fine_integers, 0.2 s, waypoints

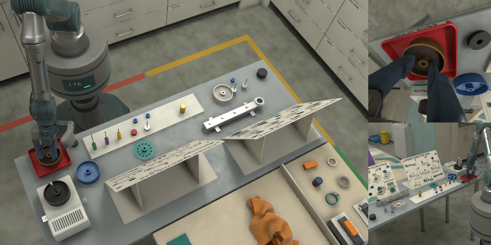R 547 -153 35, 33 -11 -94, 31 95 0, 34. Base. Camera 1268 51 1444, -46 22 -86, 28 96 9
54745,-15255,3522,4397,27571,-794,3421,0,0,0

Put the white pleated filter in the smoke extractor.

54720,-15211,3587,4409,27564,-791,3421,5,0,0
